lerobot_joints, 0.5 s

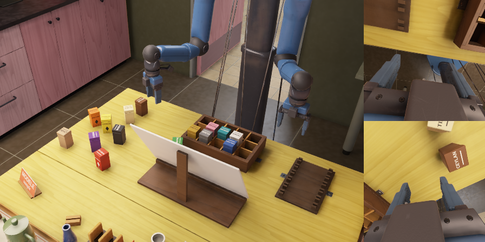R joints 11 0 110 1 -109 12, 422 -277 123, 0 1 -100, -38 -93 -1, 62. L joints 30 -15 125 0 -110 -30, 300 341 127, 0 0 -100, 0 -100 0, 94. Torso joints 824. Base. Camera 1581 624 1074, -67 -43 -60, -54 84 0
{"right_j1.pos": 10.7, "right_j2.pos": -0.2, "right_j3.pos": 109.8, "right_j4.pos": 0.8, "right_j5.pos": -109.5, "right_j6.pos": 11.6, "right_grip.pos": 66, "left_j1.pos": 29.6, "left_j2.pos": -15.1, "left_j3.pos": 124.8, "left_j4.pos": 0.0, "left_j5.pos": -109.6, "left_j6.pos": -29.7, "left_grip.pos": 100, "t1.pos": 823.9, "forward.pos": 0.0, "left.pos": 0.0, "turn_left.pos": 0.0}

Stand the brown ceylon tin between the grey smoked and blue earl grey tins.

{"right_j1.pos": 22.2, "right_j2.pos": 3.0, "right_j3.pos": 104.9, "right_j4.pos": -0.2, "right_j5.pos": -107.8, "right_j6.pos": -14.6, "right_grip.pos": 66, "left_j1.pos": 29.7, "left_j2.pos": -15.1, "left_j3.pos": 124.8, "left_j4.pos": 0.0, "left_j5.pos": -109.6, "left_j6.pos": -29.8, "left_grip.pos": 100, "t1.pos": 823.9, "forward.pos": 0.0, "left.pos": -0.1, "turn_left.pos": 0.0}
